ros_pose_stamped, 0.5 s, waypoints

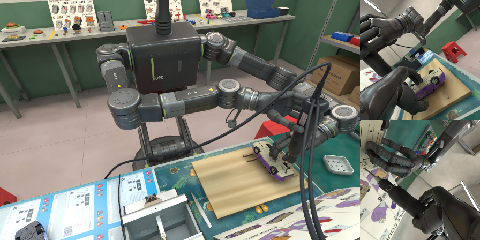R 625 231 981, 99 12 2, -12 99 -7, 35, tips 14 21 124, 21 71 126, 4 71 125, -13 70 122, -29 69 109. L 567 261 796, 3 -50 -86, 0 87 -50, 48, tips 15 -16 124, 24 -78 125, 7 -79 125, -10 -40 66, -22 -39 60. Base. Camera 907 -180 1312, -76 22 -61, 29 96 -2
right_pose: {position: {x: 0.6255, y: 0.2313, z: 0.9806}, orientation: {x: -0.068, y: 0.695, z: 0.017, w: 0.716}}
right_gripper: {position: 0.0350}
right_thumb: {thumb_x: 0.0144, thumb_y: 0.0210, thumb_z: 0.1242}
right_index: {index_x: 0.0207, index_y: 0.0711, index_z: 0.1256}
right_middle: {middle_x: 0.0042, middle_y: 0.0708, middle_z: 0.1251}
right_ring: {ring_x: -0.0128, ring_y: 0.0702, ring_z: 0.1217}
right_little: {little_x: -0.0287, little_y: 0.0688, little_z: 0.1087}
left_pose: {position: {x: 0.5675, y: 0.2615, z: 0.7964}, orientation: {x: -0.005, y: 0.966, z: -0.260, w: 0.013}}
left_gripper: {position: 0.0479}
left_thumb: {thumb_x: 0.0149, thumb_y: -0.0156, thumb_z: 0.1245}
left_index: {index_x: 0.0237, index_y: -0.0782, index_z: 0.1251}
left_middle: {middle_x: 0.0066, middle_y: -0.0787, middle_z: 0.1252}
left_ring: {ring_x: -0.0098, ring_y: -0.0401, ring_z: 0.0662}
left_little: {little_x: -0.0215, little_y: -0.0391, little_z: 0.0599}
base: {forward: 0.0000, left: 0.0000, turn_left: 0.000}

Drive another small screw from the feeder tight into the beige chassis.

right_pose: {position: {x: 0.6257, y: 0.2316, z: 1.0007}, orientation: {x: -0.071, y: 0.694, z: 0.015, w: 0.716}}
right_gripper: {position: 0.0197}
right_thumb: {thumb_x: 0.0111, thumb_y: 0.0569, thumb_z: 0.1111}
right_index: {index_x: 0.0204, index_y: 0.0508, index_z: 0.1203}
right_middle: {middle_x: 0.0050, middle_y: 0.0616, middle_z: 0.1221}
right_ring: {ring_x: -0.0125, ring_y: 0.0665, ring_z: 0.1208}
right_little: {little_x: -0.0280, little_y: 0.0657, little_z: 0.1082}
left_pose: {position: {x: 0.5655, y: 0.2624, z: 0.7810}, orientation: {x: -0.007, y: 0.970, z: -0.241, w: 0.005}}
left_gripper: {position: 0.0330}
left_thumb: {thumb_x: 0.0146, thumb_y: -0.0155, thumb_z: 0.1245}
left_index: {index_x: 0.0237, index_y: -0.0783, index_z: 0.1257}
left_middle: {middle_x: 0.0062, middle_y: -0.0615, middle_z: 0.1231}
left_ring: {ring_x: -0.0099, ring_y: -0.0401, ring_z: 0.0663}
left_little: {little_x: -0.0214, little_y: -0.0391, little_z: 0.0600}
base: {forward: -0.0001, left: 0.0001, turn_left: 0.000}
